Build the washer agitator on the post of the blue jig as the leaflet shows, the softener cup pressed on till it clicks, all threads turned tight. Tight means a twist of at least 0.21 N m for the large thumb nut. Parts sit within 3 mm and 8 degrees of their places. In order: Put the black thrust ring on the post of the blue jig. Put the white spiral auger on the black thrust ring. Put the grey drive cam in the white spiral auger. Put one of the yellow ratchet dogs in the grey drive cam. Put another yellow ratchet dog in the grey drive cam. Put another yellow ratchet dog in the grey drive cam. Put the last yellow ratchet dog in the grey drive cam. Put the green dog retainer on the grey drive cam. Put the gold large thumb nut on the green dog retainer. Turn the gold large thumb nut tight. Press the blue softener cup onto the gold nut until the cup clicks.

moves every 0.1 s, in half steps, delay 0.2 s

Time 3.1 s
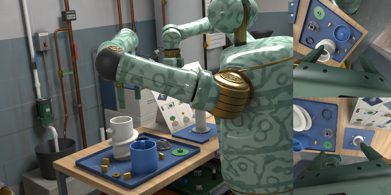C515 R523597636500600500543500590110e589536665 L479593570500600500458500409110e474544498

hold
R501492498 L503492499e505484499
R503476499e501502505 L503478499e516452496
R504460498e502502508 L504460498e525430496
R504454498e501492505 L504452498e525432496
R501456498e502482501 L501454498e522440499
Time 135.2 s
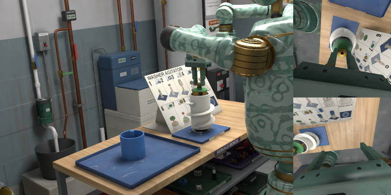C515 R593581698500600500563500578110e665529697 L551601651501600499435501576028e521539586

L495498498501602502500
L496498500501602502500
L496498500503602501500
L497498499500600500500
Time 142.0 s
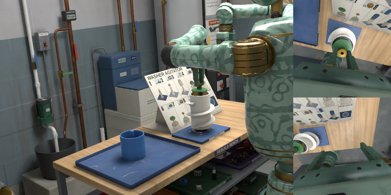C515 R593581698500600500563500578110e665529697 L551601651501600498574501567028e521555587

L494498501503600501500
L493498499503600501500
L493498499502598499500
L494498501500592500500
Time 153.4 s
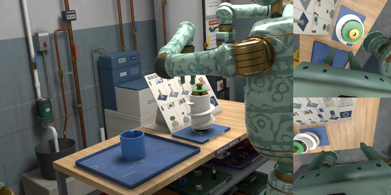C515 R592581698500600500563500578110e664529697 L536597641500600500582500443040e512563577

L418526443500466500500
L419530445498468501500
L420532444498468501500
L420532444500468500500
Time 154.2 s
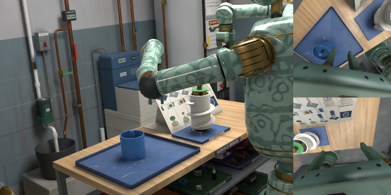C515 R593581698500600500563500578110e665529697 L500610615500600500599500490037e500572546

L424542446498468501500
L439540456500472500500
L454536466501478502500e508526477
L473524481501486502500
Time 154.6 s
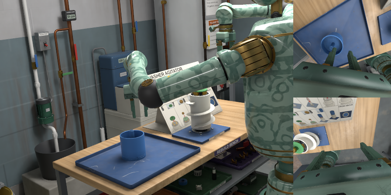C515 R593581698500600500563500578110e665529697 L483619603500600499599500514037e499577535

L489514492
L496508497500498500500
hold
hold
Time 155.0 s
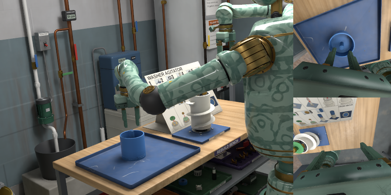C515 R593581698500600500563500578110e665529697 L476624598500600500597500526037e501581531

L502500499
hold
hold
L499522503501498502500
L498544505
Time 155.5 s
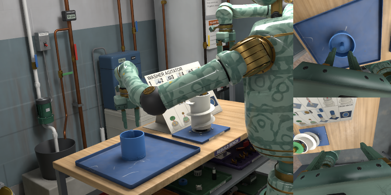C515 R593581698500600500563500578110e664529697 L476625598500600500597500526037e501581531

L497550504
L499546503
L502534499
L502520499501500502500
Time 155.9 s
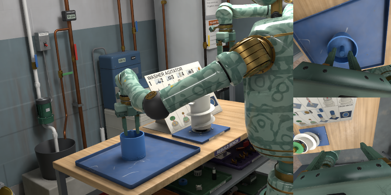C515 R592581698500600500563500578110e664529697 L476634599500600500596500527037e503585532

L502510499
L500504500
L500500500
hold
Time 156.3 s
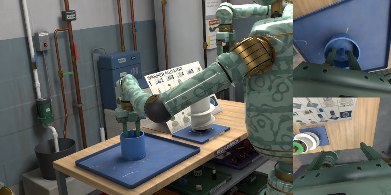C515 R593581698500600500563500578110e664529697 L476638599499600500596501527037e504588532

L502498499500500500463
hold
hold
hold
hold
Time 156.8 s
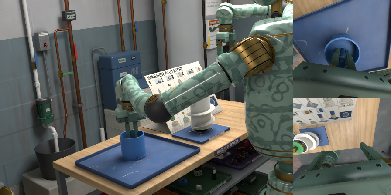C515 R593581698500600500563500578110e664529697 L476639599499600500596501527017e504588532

hold
L500482500
L500460500
L502436499500502500500
L505418502500504500500
L509402504500504500500
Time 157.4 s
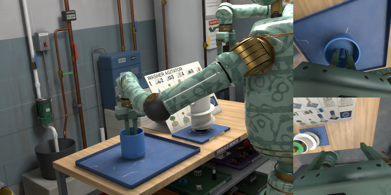C515 R592581698500600500563500578110e664529697 L476634599499600500596501527017e503586532

L516396507500504500500
L525396511500506500500
L534398515499506498500
L545402523499506498500
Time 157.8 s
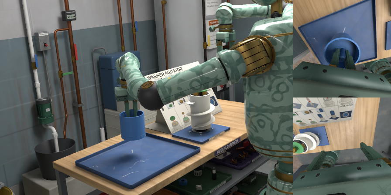C515 R592581698500600500563500578110e664529697 L478615600498600501597501524017e499575532

L554410527500506500500
L566418532500506500500
L572428535499506498500
L580438540499506498500
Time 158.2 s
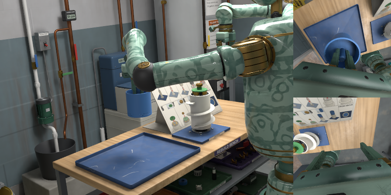C515 R592581698500600500563500578110e664529697 L487594605498600501598501520017e496560536

L586450543500506500500
L592462545500506500500
L594470546
L595480548502504499500
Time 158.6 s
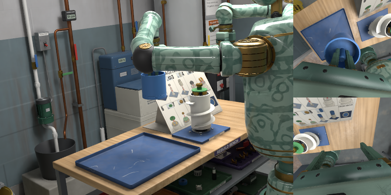C515 R592581698500600500563500578110e664529697 L503580614498600500599501515017e497548546

L594488548502506499500e526488563
L595494548500506500500e533492571
L596498549500506500500
L595504548502506499500
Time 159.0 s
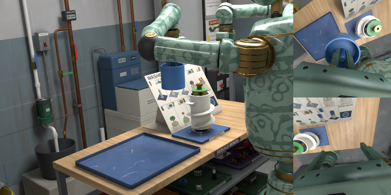C515 R593581698500600500563500578110e664529697 L524576625499600501599501512017e502542559

L591508543502506499500
L575508536
L553506525502502499500
L528502514502502499500
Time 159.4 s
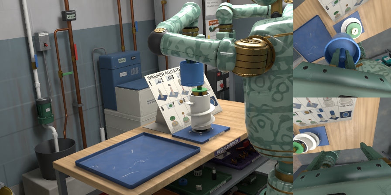C515 R593581698500600500563500578110e664529697 L544577636498600500600502507017e511540575

hold
hold
hold
hold
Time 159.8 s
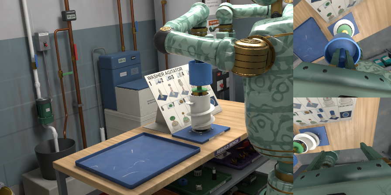C515 R593581698500600500563500578110e664529697 L552578640499600501600501506017e515540580

hold
hold
L500502525
L501504550498500501500
L501506555
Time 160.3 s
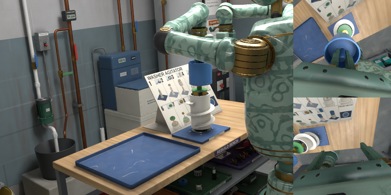C515 R593581698500600500563500578110e664529697 L551578640499600501600501506017e515540580

L501508543
L501528522
L498550505
L500554500
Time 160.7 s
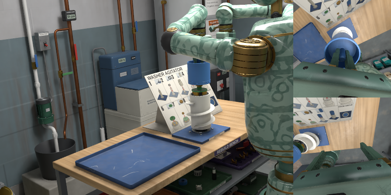C515 R593581698500600500563500578110e664529697 L551580651498600500600502506017e522542587

L500544500
L502530499
L501518497
L499510498
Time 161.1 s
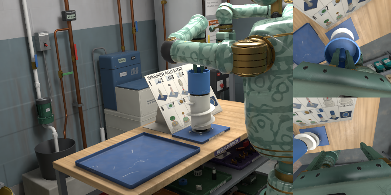C515 R592581698500600500563500578110e664529697 L551591651498600500600502506017e521550587

L500508500
hold
hold
L499498498
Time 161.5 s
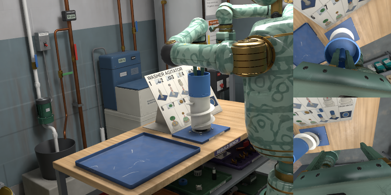C515 R593581698500600500563500578110e665529697 L551594651498600500600502506017e521553587

hold
L499500498
L502506499
L500510500
L499516498
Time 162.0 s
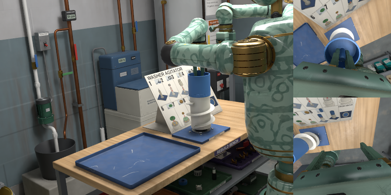C515 R593581698500600500563500578110e664529697 L551594651499600500600501506017e521553587

L499520498
L500524500
L498526501
hold
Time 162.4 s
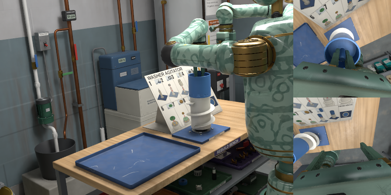C515 R593581698500600500563500578110e664529697 L551594651499600501600501506017e521554587

L497524499
L497518499
L497508499
L499500498
L499496498
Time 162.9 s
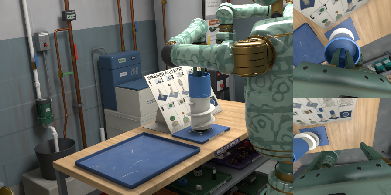C515 R593581698500600500563500578110e664529697 L551594651499600501600501506017e521554587

L499494498
hold
hold
hold
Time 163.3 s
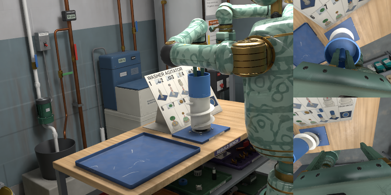C515 R592581698500600500563500578110e664529697 L551594651499600500600501506017e521553587

hold
L500500500
L500504500500500500519
hold
hold
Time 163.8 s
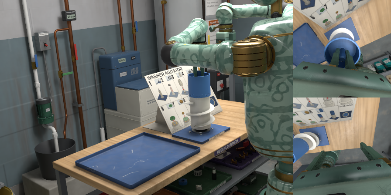C515 R593581698500600500563500578110e665529697 L551594651499600500600501506018e521553587

hold
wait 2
L501468497
L502436495500500500509
L505422476
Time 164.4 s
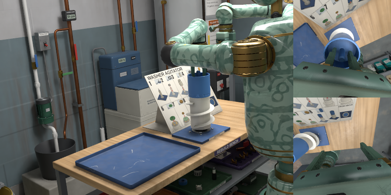C515 R593581698500600500563500578110e664529697 L551594651499600500600501506036e521554587

L510426456500500500518
L511446430
L514468410498500501518e461468451
L516478402
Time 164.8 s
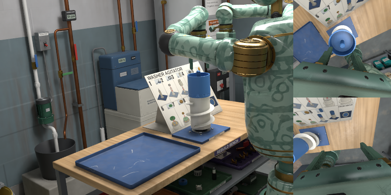C515 R593581698500600500563500578110e664529697 L552579646498600501600501506064e519541584

L515480404497500499508
L513484421
L509488442
L506494469
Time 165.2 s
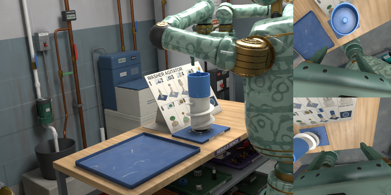C515 R593581698500600500563500578110e665529697 L555573626498600501600502506090e511534573

L503498489
hold
L500500500500500500500
hold
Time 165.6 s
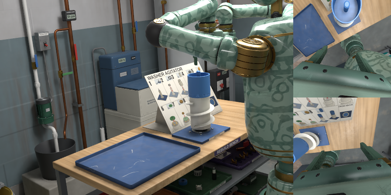C515 R593581698500600500563500578110e665529697 L557572619498600500600502506090e509532568

hold
hold
hold
hold
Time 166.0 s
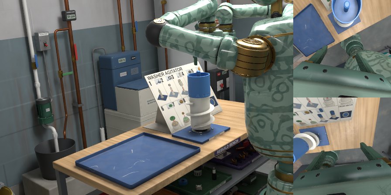C515 R593581698500600500563500578110e664529697 L557572619498600500600502506090e509532568

hold
hold
hold
hold
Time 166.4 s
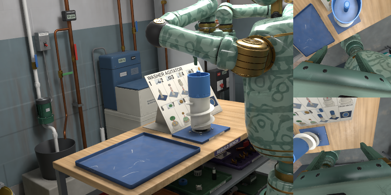C515 R593581698500600500563500578110e664529697 L557572619498600500600502506090e509532568

done
